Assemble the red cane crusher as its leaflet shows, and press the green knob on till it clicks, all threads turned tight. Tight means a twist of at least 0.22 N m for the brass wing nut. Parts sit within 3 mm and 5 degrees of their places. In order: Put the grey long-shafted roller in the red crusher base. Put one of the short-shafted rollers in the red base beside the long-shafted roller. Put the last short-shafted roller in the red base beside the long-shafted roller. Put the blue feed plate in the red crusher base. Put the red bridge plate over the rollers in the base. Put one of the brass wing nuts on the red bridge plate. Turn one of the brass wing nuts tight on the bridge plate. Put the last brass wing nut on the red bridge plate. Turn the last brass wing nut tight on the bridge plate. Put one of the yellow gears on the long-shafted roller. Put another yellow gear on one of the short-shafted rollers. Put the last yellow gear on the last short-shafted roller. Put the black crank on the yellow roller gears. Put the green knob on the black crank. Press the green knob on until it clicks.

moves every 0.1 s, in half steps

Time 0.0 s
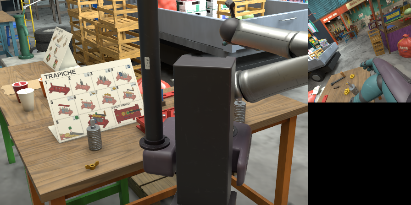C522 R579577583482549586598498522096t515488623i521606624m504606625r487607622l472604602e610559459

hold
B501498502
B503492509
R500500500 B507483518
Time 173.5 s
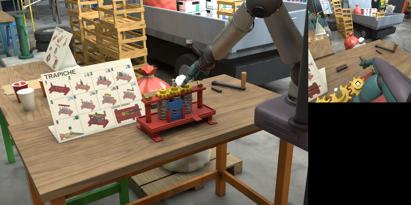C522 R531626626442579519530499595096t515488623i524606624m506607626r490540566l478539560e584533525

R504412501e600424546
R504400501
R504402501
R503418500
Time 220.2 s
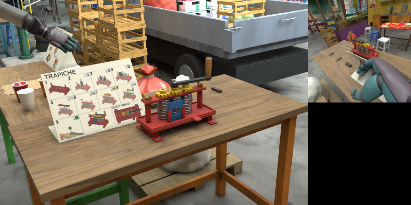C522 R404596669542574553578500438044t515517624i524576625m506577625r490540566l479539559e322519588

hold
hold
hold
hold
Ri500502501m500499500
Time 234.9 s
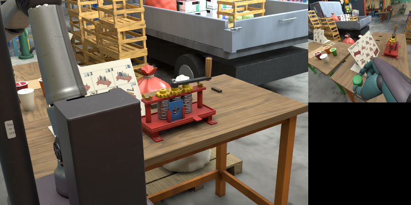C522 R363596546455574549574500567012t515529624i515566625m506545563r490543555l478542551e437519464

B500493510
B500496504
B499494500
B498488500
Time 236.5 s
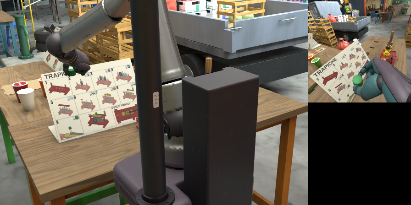C522 R425596574454574549573500568012t515529624i515566625m506545563r490543555l478542551e498519492

B492426500
B492428500
B492430501
B492433500
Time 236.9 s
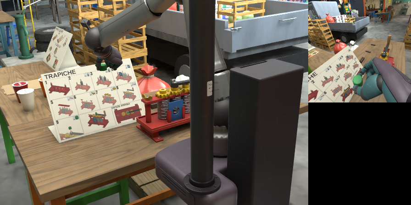C522 R450596585454574549573500568012t515529624i515566625m506545563r490543555l478542551e525519504

B493437500
B494442500
B494448501
B495455500
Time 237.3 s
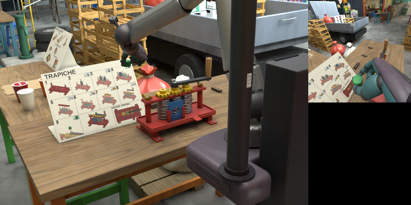C522 R474596596454574549573500569012t515529624i515566625m506545563r490543555l478542551e547519514

B496462500
B497470500
B497478500
Rt503519494 B498486500
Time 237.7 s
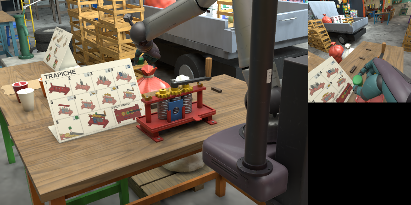C522 R484596601454574549573500569012t515529624i515566625m506545563r490543555l478542551e560519520

hold
hold
hold
hold
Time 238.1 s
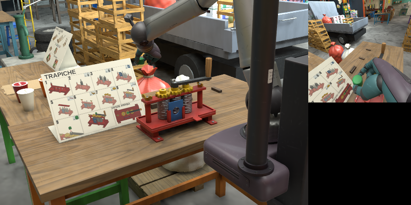C522 R485596601454574549573500569012t516529624i515566625m506545563r490543555l478542551e561519521

hold
hold
R506480500
R511466503
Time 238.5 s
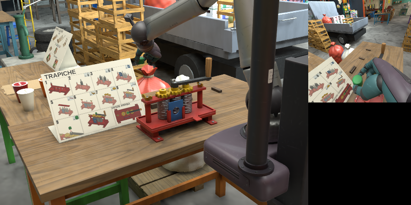C522 R485595601454574549573500569012t516529624i515566625m506545563r490543555l478542551e561519520

R533468515
R561488527
R589516542500498500500
R606540551
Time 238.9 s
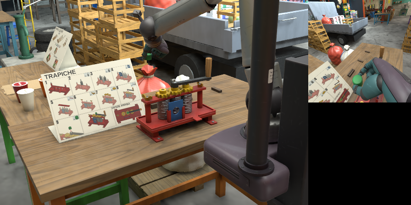C522 R493593605454574549573500569012t516529624i515566625m506545563r490543555l478542551e566517518

R613558553t501519494
R613572553499498499500
R605584547
R594592541499498499500
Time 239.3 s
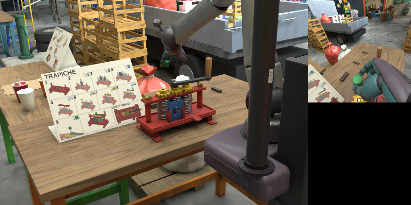C522 R512605614454575548572500570012t516529624i515566625m506545563r490543555l478542551e569517518

R570588530
R545578518500498500500
R522550506
R510526502
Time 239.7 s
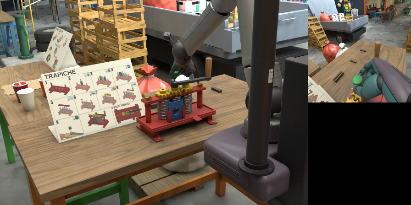C522 R519617618453575547571500570012t516529624i515566625m506545563r490543555l478542551e568519524

R504508499
hold
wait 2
R501498499500500497500
R499500499499502496500
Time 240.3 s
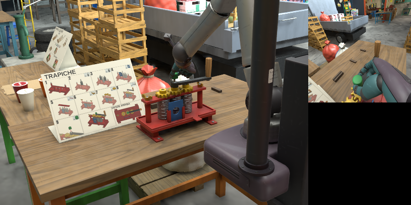C522 R519618618454575547571499570012t516529624i515566625m506545563r490543555l478542551e568520525

R499502499500502494500
R499506499
R501510499
R501512499
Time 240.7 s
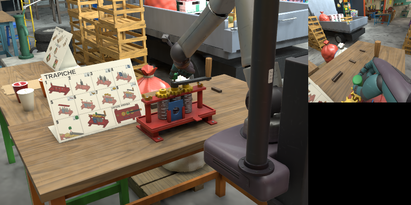C522 R519618618456576548572498570012t516529624i515566625m506545563r490543555l478542551e567520526

R501512499
R501512499t500519494
R501514499
R501514499
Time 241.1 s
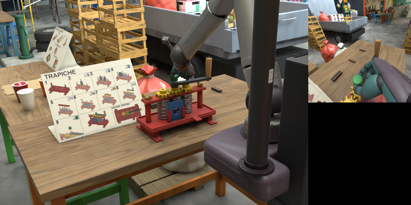C522 R519621618456576548572498570011t515529624i516566625m506545563r490543555l478542551e566521528

R503508497
R503504497
hold
hold
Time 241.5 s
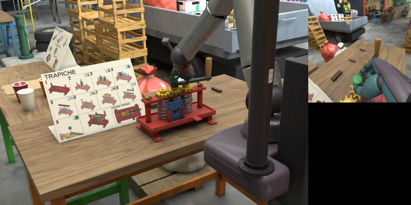C522 R519622618456576548572498570011t515529624i516566625m506545563r490543555l478542551e565521528

R501498499
hold
hold
hold
Rt500515496i502483495
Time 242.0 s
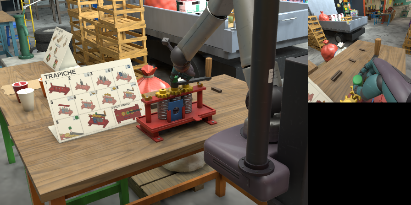C522 R519622618456576548572498570011t515529624i515566625m506545563r490543555l478542551e566521528

R501500499t500506498i501493498
R501502499t500499500i500501500
R500502497t500497500i500503500
Rt500496500i500504500
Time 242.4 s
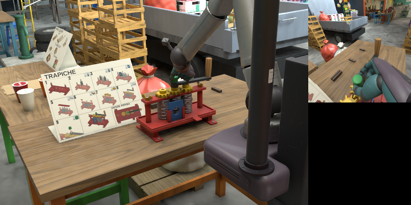C522 R519622618456576548572498570015t515527624i515569625m506545563r490543555l478542551e565521528

Rt500491500i500508500m500499504r500499504l500499503
Ri500507500m500498507
Ri500503500m500498507r500498507l501498506
Rm500500506r500499503l500499503
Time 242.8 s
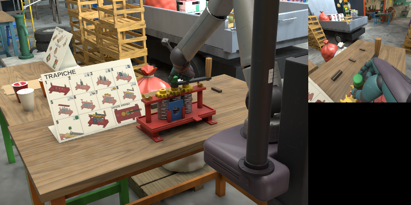C522 R519622617456576548572498570025t515519624i515576625m506543570r490541562l478540556e565521528

Rm500500505r500500502l500500503
Rr500500502l500500502
hold
Rr500500502
Rr500500502l501500501
hold
R503492500
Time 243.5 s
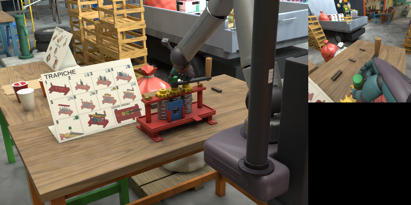C522 R519622618456576548572498570026t515518624i515575625m506543574r490541565l479540559e565521528

R504478499l500499501
R502464496
R495458489
R486462480
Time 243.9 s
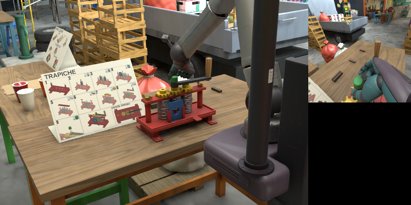C522 R519619617456576548572498570026t515518624i515575625m506543574r490541566l479539560e567520525

R481476471
R480490470
R487504477
R492510488
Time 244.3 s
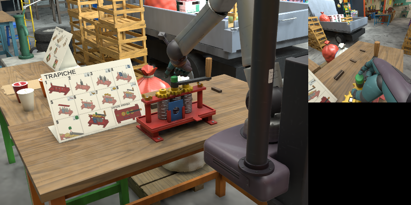C522 R515615613456576548572498570026t515518624i515575625m506543574r490541566l478539560e567519523

R499514496
R501516499
R504518499
R503520497
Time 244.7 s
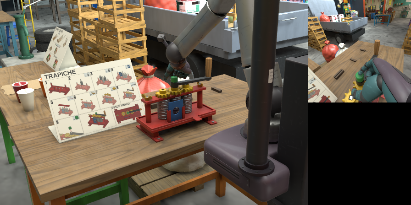C522 R515617613456576548572497570025t515518624i516575625m506543574r490541566l478539560e566519524

R501524499
R501526499i498501500
R500526500i497502501
hold
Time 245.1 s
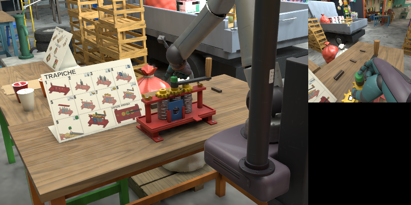C522 R515617613457575550572496569025t515518624i518574625m506543574r490541566l478539560e565520525

R499524499
hold
Ri496502500
hold
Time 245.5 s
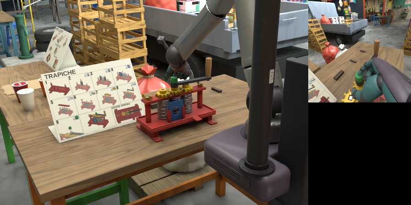C522 R515618612457575550572495570025t515518624i517574625m506543574r490541566l478539560e565520525

Ri495503500
R501508501
R503492503i494502500
R512484513
R525484523i495502500
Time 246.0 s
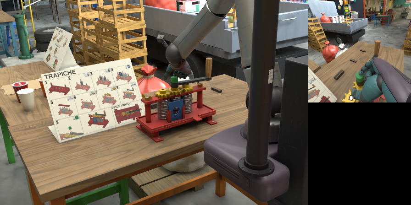C522 R515617613457576548571496570026t515518624i514576625m506543574r490541566l478539560e566520524

R530494529
R527510526i500499500
R519526518i501498500
R511536509i502498500
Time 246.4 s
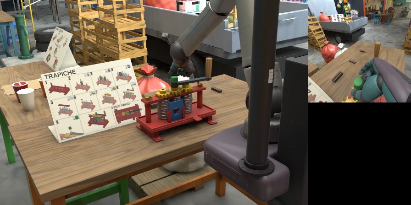C522 R519617617456576548572498570027t515518624i514577626m506543574r490541566l478539560e567520525

R506530503
hold
hold
Rt500503501i500495500
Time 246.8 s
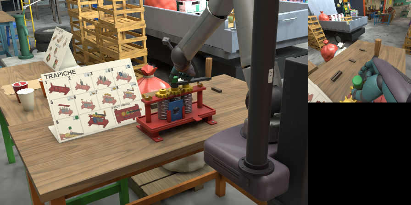C522 R519621618456576548572498570026t515518624i515576626m506543574r490541566l478539560e566521528

Rt500504501i500494500
Rt500504500i500494500
Rt500506500i500494500
Rt500506500i500494500
